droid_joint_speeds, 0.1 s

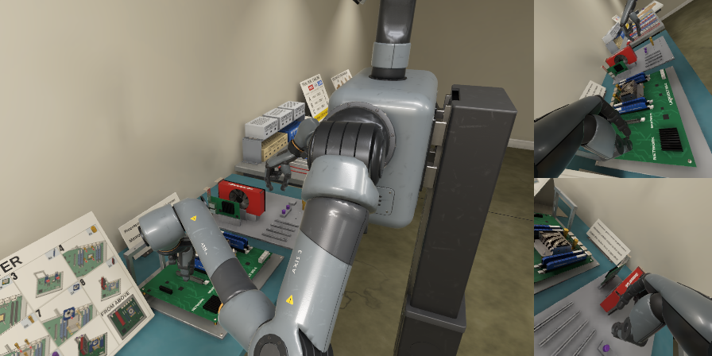R joints -32 64 -8 139 25 -50 37, 394 -301 140, 0 0 -100, 99 17 0, 11, tips 16 27 124, 25 66 125, 6 44 75, -13 40 67. L joints -4 43 -19 127 56 -69 -27, 432 171 117, 0 0 -100, -46 89 0, 0, tips 17 -36 124, 24 -56 125, 6 -44 75, -13 -40 67. Torso joints 781. Base. Camera -33 741 702, 37 -83 -43, -91 -41 0

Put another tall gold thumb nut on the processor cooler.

[-0.95, 0.40, 0.83, -0.17, 0.89, 0.91, -0.88, 0.88, 0.000, 0.000, 0.000, 0.000, 0.000, 0.000, 0.000, 0.000, 0.000, 0.000, 0.000, 0.000, 0.00, 0.00, 0.00, 0.00, 0.00, 0.00, 0.00, 1.00, 0.000, 0.000, 0.000, 0.000, 0.000, 0.000, 0.000, 0.000, 0.000, 0.000, 0.000, 0.000, 0.000, 0.000, 0.000, 0.00]
